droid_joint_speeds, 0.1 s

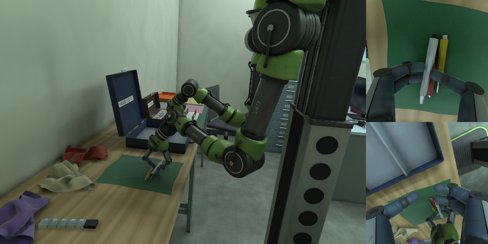R joints -3 -10 131 -10 -83 -158, 441 -209 954, 3 10 -99, -94 33 0, 24, tips 0 -21 129, 12 20 131, -12 20 131. L joints -40 5 97 -32 -76 -142, 465 -7 846, -1 16 -99, 100 1 -1, 9, tips 0 14 129, 12 -11 130, -12 -14 130. Torso joints 663. Base. Camera 219 847 1356, 15 -94 -31, -98 -18 5

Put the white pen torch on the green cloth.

[0.00, 0.00, 0.00, 0.00, 0.00, 0.00, 0.81, 0.000, 0.000, 0.000, 0.000, 0.000, 0.000, 0.000, 0.000, 0.000, 0.00, 0.00, 0.00, 0.00, 0.00, 0.00, 1.00, 0.000, 0.000, 0.000, 0.000, 0.000, 0.000, 0.000, 0.000, 0.000, 0.000, 0.000, 0.000, 0.00]
